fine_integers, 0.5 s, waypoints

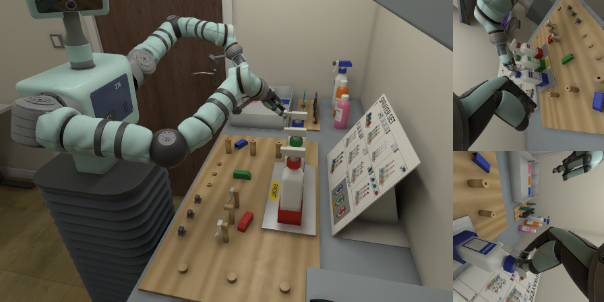R 578 154 249, 71 0 -71, -1 100 -1, 7, tips 14 26 105, 13 54 105, 6 38 53. L 428 337 271, 28 20 -94, -57 82 0, 0, tips 18 -37 67, 14 -40 105, 5 -37 62. Base. Camera 635 -724 647, -24 82 -52, 97 24 -5
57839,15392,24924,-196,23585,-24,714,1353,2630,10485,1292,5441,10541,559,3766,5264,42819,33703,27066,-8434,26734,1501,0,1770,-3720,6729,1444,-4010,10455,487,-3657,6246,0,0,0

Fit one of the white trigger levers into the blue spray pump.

59915,15414,25046,-185,23899,14,0,1355,3530,10185,1387,4597,10329,558,3769,5257,42807,33731,27065,-8433,26732,1500,0,1767,-3730,6731,1406,-4027,10457,489,-3657,6237,-5,10,4
